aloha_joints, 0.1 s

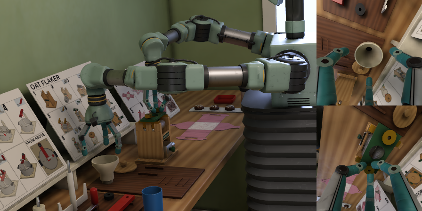R joints 108 8 -104 78 -101 100 -133, 534 5 182, 0 0 -100, 98 -20 0, 17, tips 0 -16 146, 14 5 146, -15 12 145. L joints 97 30 -101 52 -114 107 28, 645 305 134, 0 0 -100, 76 65 0, 106, tips 0 62 147, 53 -31 147, -52 -30 147. Torso joints 376. Base. Camera 17 1798 670, 27 -93 -25, -96 -25 -9
[1.701, 0.531, -1.764, 0.910, -1.994, 1.859, 0.484, 0.75, 0.000, 0.062, 0.147, 0.053, -0.031, 0.147, -0.052, -0.030, 0.147, 1.885, 0.139, -1.822, 1.357, -1.759, 1.739, -2.314, 0.12, 0.000, -0.016, 0.146, 0.014, 0.005, 0.146, -0.015, 0.012, 0.145, 0.376, 0.000, 0.000, 0.000]

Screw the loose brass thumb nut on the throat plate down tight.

[1.703, 0.531, -1.765, 0.912, -1.994, 1.860, 0.484, 0.75, 0.000, 0.062, 0.147, 0.053, -0.031, 0.147, -0.053, -0.030, 0.147, 1.862, 0.151, -1.777, 1.364, -1.812, 1.775, -1.681, 0.14, 0.000, 0.013, 0.127, -0.022, -0.011, 0.116, 0.014, -0.010, 0.120, 0.376, 0.000, 0.000, 0.000]
